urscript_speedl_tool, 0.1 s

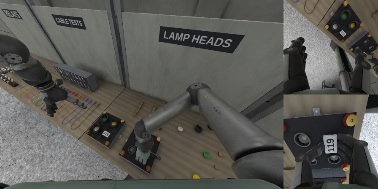R 17 703 141, 0 100 -1, -45 0 -89, 29, tips 0 -24 144, 23 23 146, 0 23 147, -23 23 147. L -382 412 286, 1 100 -1, 98 0 18, 126, tips 0 76 145, 23 -74 147, 0 -74 147, -23 -74 147. Base. Camera 801, 0 73 69, 100 0 0

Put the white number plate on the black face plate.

speedl(in_tool([-0.004, 0.002, 0.009, 0.00, 0.00, 0.00]), a=5) # right
rq_move(227) # right
set_thumb([0.000, 0.000, 0.000]) # right
set_index([0.000, 0.000, 0.000]) # right
set_middle([0.000, 0.000, 0.000]) # right
set_ring([0.000, 0.000, 0.000]) # right
speedl(in_tool([0.000, 0.007, -0.002, 0.00, 0.00, 0.00]), a=5) # left
rq_move(0) # left
set_thumb([0.000, 0.000, 0.000]) # left
set_index([0.000, 0.000, 0.000]) # left
set_middle([0.000, 0.000, 0.000]) # left
set_ring([0.000, 0.000, 0.000]) # left
set_base([0.000, 0.000, 0.00])
